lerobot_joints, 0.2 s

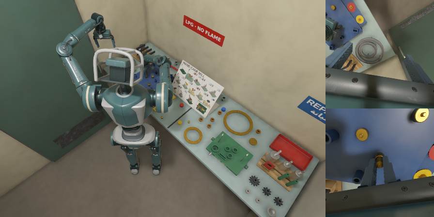R joints 92 0 -127 50 -63 63 153, 573 -36 916, 1 1 -100, -94 33 -1, 15. L joints 135 31 -120 74 -54 98 -145, 503 221 1286, 0 0 -100, 0 100 0, 110. Torso joints 478. Base. Camera -629 -253 2153, 56 3 -83, 3 -100 -2
{"right_j1.pos": 91.5, "right_j2.pos": -0.1, "right_j3.pos": -126.9, "right_j4.pos": 50.3, "right_j5.pos": -63.5, "right_j6.pos": 62.8, "right_j7.pos": 152.8, "right_grip.pos": 14, "left_j1.pos": 134.9, "left_j2.pos": 31.4, "left_j3.pos": -119.6, "left_j4.pos": 73.6, "left_j5.pos": -53.7, "left_j6.pos": 98.1, "left_j7.pos": -145.2, "left_grip.pos": 100, "t1.pos": 478.0, "forward.pos": 0.0, "left.pos": 0.0, "turn_left.pos": 0.0}

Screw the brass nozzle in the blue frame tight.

{"right_j1.pos": 91.5, "right_j2.pos": -0.1, "right_j3.pos": -126.8, "right_j4.pos": 50.4, "right_j5.pos": -63.3, "right_j6.pos": 62.9, "right_j7.pos": 153.3, "right_grip.pos": 9, "left_j1.pos": 134.9, "left_j2.pos": 31.5, "left_j3.pos": -119.6, "left_j4.pos": 73.6, "left_j5.pos": -53.7, "left_j6.pos": 98.1, "left_j7.pos": -145.2, "left_grip.pos": 100, "t1.pos": 478.0, "forward.pos": 0.0, "left.pos": 0.0, "turn_left.pos": 0.0}
